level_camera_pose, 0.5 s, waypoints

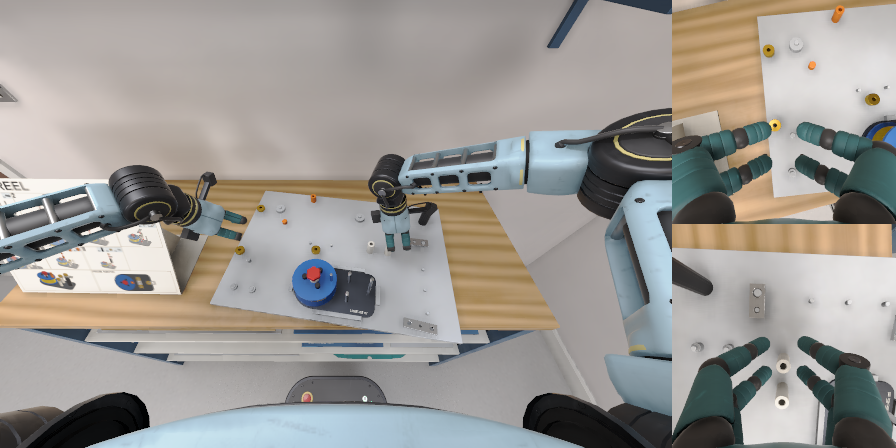R 169 498 339, 29 96 -2, -9 0 -100, 28, tips 18 -22 131, 19 22 131, -19 22 131, -19 -22 131. L -264 437 335, 11 90 41, 97 0 -26, 21, tips 19 18 109, 19 -18 109, -19 -19 109, -19 19 109. Base. Head 0 52. Camera 582, 0 78 62, 100 0 0
R542625335529596498491500400028t500500500i500500500m500500500r500500500 L434609334511590541597500474021t500500500i500500500m500500500r500500500 B500500500 E500500

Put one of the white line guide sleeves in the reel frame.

R542632335529596498491500400027i500500499 Li500500499
